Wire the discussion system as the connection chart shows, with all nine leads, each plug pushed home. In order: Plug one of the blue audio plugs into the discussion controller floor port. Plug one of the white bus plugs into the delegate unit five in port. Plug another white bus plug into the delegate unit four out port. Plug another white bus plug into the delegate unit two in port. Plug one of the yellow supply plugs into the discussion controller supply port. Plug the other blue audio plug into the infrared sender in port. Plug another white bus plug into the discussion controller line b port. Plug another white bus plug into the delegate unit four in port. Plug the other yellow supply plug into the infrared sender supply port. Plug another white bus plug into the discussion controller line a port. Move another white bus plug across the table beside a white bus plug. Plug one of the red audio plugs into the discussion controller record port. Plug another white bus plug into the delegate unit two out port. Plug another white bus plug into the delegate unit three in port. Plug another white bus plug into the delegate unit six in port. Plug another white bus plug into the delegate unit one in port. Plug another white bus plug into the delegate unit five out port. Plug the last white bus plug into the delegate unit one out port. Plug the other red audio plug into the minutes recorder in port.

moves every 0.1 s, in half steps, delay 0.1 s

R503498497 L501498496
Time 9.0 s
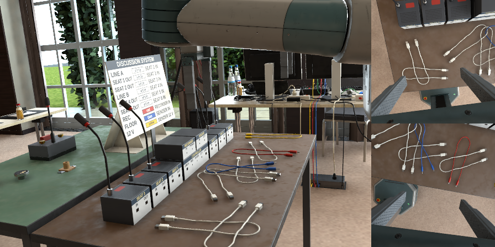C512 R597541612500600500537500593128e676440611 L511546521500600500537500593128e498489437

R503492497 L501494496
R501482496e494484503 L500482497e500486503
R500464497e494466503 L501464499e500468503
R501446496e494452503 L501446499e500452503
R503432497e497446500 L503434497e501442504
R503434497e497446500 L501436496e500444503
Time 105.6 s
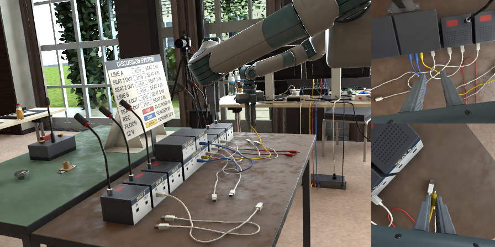C512 R574611699500600500596500527012e656521714 L528573631499600502540499592034e520521548

R423484369500452500500 L500468340496500493500e443460363
R424484372500452500500 L499484335
R424486372500452500500 L498494333
R422488371500452500500 L497498335497500494500
R422486371500452500500 L497498335
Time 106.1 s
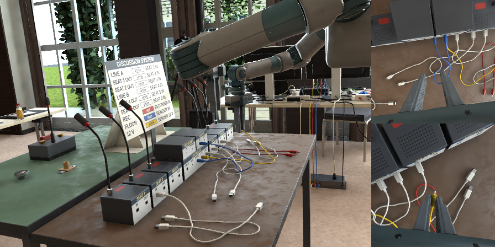C512 R557608673500600500581500558012e636529708 L527568599501600501540499592034e508513520

R422486371500452500500 L497498335496500496500
R422486371499454501500e382518438 L498498333496500496500
R424486372499454501500 L499498335496498496500
R426486378500454503500 L498498336497498494500
R428488391501458501500 L498500336497500494500
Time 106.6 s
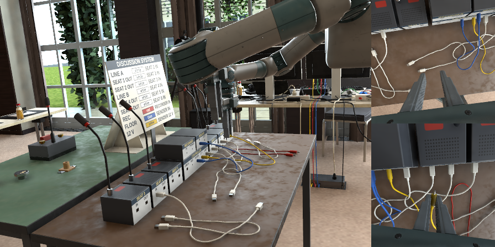C512 R540606646500600500557500582012e612534696 L526568565503600499540499592034e508513486

R430494423501468501500 L498500336
R433500460500480500500 L497502337497500497500e565460337
R443504489499490501500 L498508339496500496500e574454341
R455504506 L498512342496500496540
R473502510 L501516344497500497540
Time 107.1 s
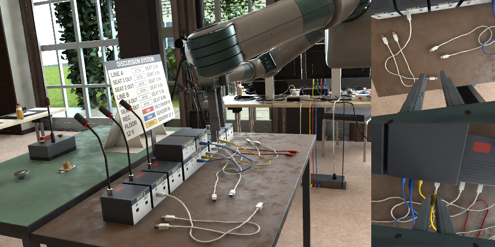C512 R526606634501600500541500591012e595534684 L524569531506600498540499592034e520506451

L500518352497498497540
L500516374499498499526
R501498501 L500512405499500499500
L502506443
hold
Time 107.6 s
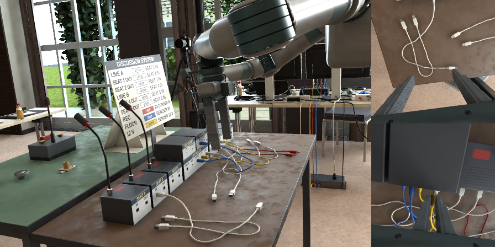C512 R523606635500600500541500591012e594534683 L524573504508600497539499592090e539496425

L501500493
hold
hold
hold
hold
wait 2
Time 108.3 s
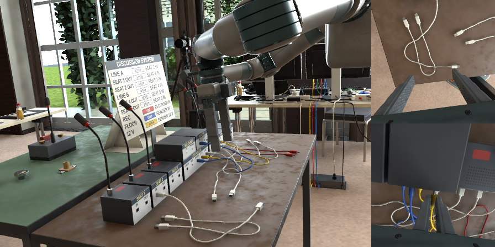C512 R523606635500600500541500591012e594534683 L524573502508600497540500592090e541495423

hold
hold
R506498503 L503498506
hold
R504498504
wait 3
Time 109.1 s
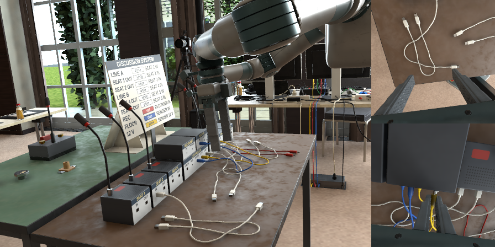C512 R523606635500600500541500591012e594534683 L524573502508600497540500592090e541495423

hold
R499498501
R493498504
R490498507
R490498507
R490498507
R489498506
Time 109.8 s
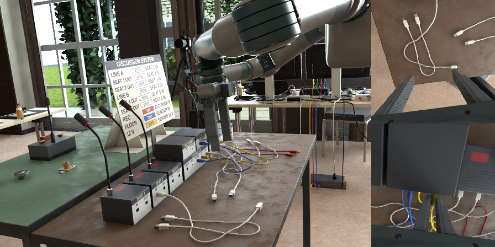C512 R522606636500600500541500591012e593533683 L523573502508600497540500592090e541495423

R487498507
R485496507501500501500
R483496509
R482496510
hold
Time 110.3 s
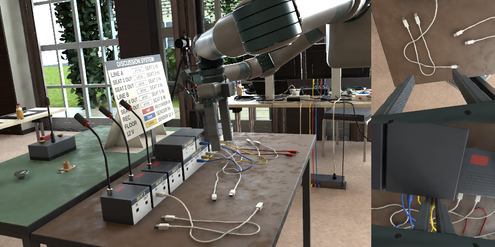C512 R520606637501600500541500591012e592533681 L524573502508600497540500592090e541495423

hold
hold
L503498503
hold
L503498503500498500478
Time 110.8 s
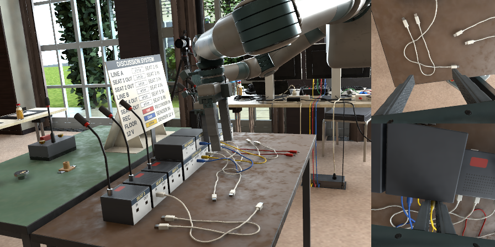C512 R519606637502600500541500591012e591533681 L524573502508600497540500592090e541495423

R494498503 L500508511500484500500
R500498500501500504514 L497520525499464501500
R503498500 L493540544500436503500
R507498499 L492554559500410506500
R510478498 L492564568500394506500
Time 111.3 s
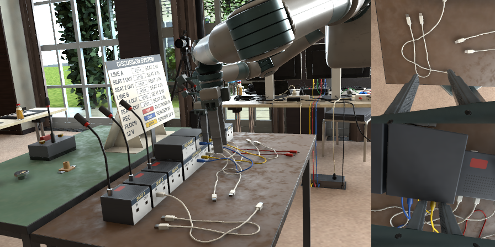C512 R519606637500600500541500591026e591533681 L522577507508600499517500599068e539498426

R516452498500500500508 L494568572499386507500e465560553
R537434508e512470534 L492570574499382507500
R564430523499500499500 L491570575499380507500
R595440543499500496500 L490572574497380506500
R615448557497500494500 L488570575497380506500
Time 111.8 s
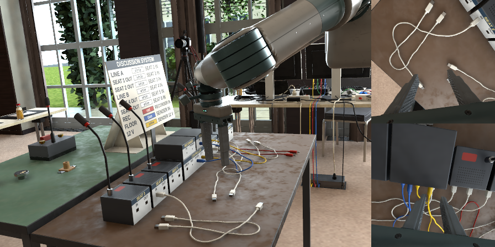C512 R526596639500600500541500591034e594529687 L520592522503600502438501579068e532511436

R631456566497498494500 L491570572494382506500
R634458569497498494500 L491568569494386503500
R625464564497500494500 L494556561496406504500e515604571
R610468554497500494500 L496540544497432503500e546622556
R597472547497500494500 L498528528497452503500e571634550
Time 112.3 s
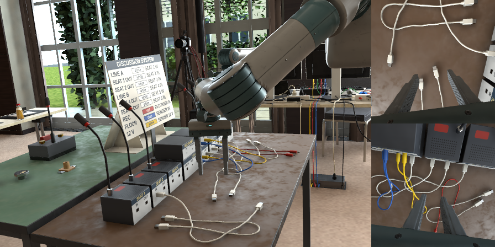C512 R551587652502600499540500592034e615524703 L518606536500600499401501512068e530529452

R598472548499500493500 L500518514499468501500e568612539
R611468555499500493500 L501510504499480501500e546568525
R624464562 Le521530512
R631460566497500494500
R632460568497498494540
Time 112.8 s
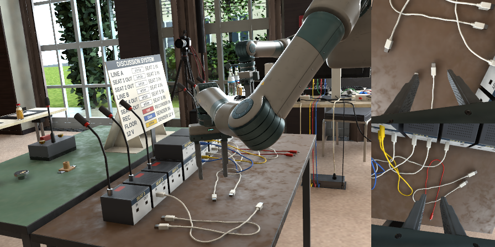C512 R573581663505600497540500592034e636517713 L517610539500600499400500492068e541548458

R629462565499498493540 L501498499
R615464557499500493540
R592472546499500496518
R563480530499500496500
R536488515
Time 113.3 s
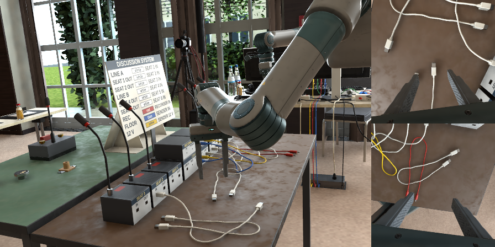C512 R597574676508600496540500592090e663503719 L518609539500600498400500492068e541549459

hold
hold
hold
hold
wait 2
R501498496 L501500496
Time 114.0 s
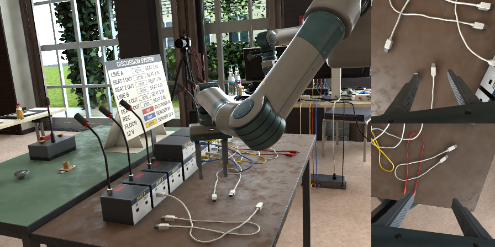C512 R600573677510599496539500592090e668500720 L518609539500600498400500493068e541549459

R500498494 L500500494
hold
hold
hold
hold
L501518507500510500466
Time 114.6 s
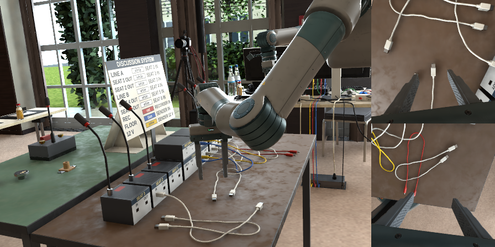C512 R600573677510599496539500592090e668500720 L517610539500600498400500493068e541549458

L503540514503518500500
L502564518503522500500
L502576516503520500500
L502576510503514500500
L503566503
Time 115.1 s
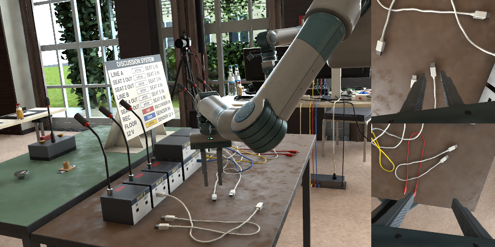C512 R600573677510599496539500592090e668500720 L517618541500600499400500503034e543551460

L500550500
L501534499
L501520499
L501508499500500500466
hold
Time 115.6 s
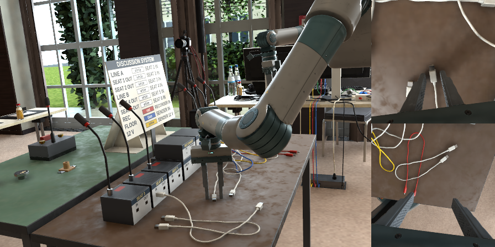C512 R600573677510599496539500592090e668500720 L517629542500600500400500506034e545554462

hold
hold
R499502501501502501478 L501494499
R486518514501516501500 L501474499
R469540531501532504500 L499450499e482482496
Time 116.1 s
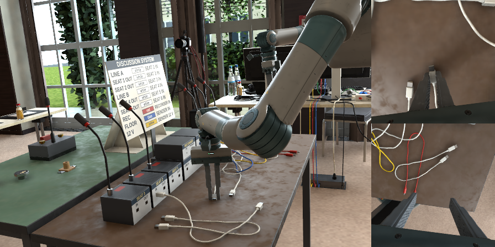C512 R599573677510599496540500592068e668500720 L518629542501600500400501506014e545555462

R448568553503552506500 L494428503500510500500e470472496
R433588569504568507500 L486420509500524500500e459466505
R425602580507578507500 L468436524500552500500
R419606586507584507500e457550489 L451460536500576500500
R419606586510584507500e452552486 L441480549500596500500
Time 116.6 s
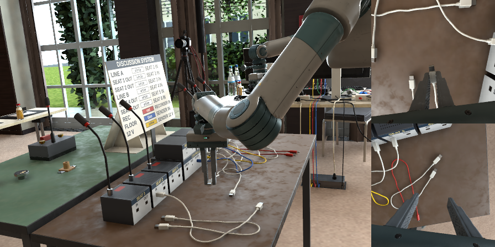C512 R587589690505600495574500567068e664506719 L514616544500600500403500525014e540549462

R423602584510580507500 L440492556500604500500
R437586570509566506500 L451496564500608500500
R453564554507552504500 L466496573501610501500
R472538531506532503500 L488496586501610501500
L508496597501610501500
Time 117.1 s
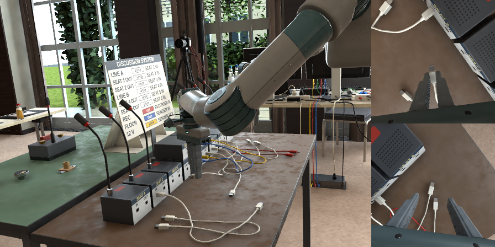C512 R573608705501600499597500523068e655516716 L504615558500600500447500585014e528543475

R496504504 L528498609500610500500e463486601
L538498616500608500500e467486608
L537504611500600500500e474488606
L528510600500586500500e484492599
L505524575501560501500e492498579
